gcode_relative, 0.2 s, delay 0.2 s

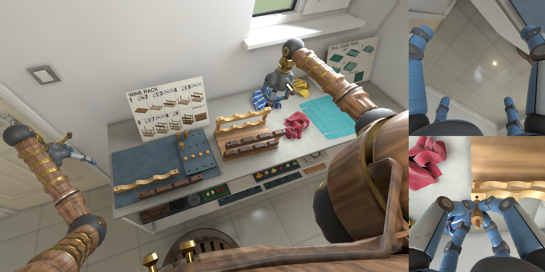R 672 -580 230, -1 0 -100, 74 68 0, 14, tips 0 -17 177, 17 0 178, 0 17 178, -17 0 178. L 638 479 125, 0 0 -100, 0 -100 0, 195, tips 0 110 179, 110 0 179, 0 -110 179, -110 0 179. Base. Head -18 56. Camera 105 -23 941, 53 -17 -83, -30 -95 0

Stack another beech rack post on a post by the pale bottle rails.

T1 G91 G1 X-1.2 Y0.1 Z-5.0 A0.0 B0.0 C0.0 S0.4
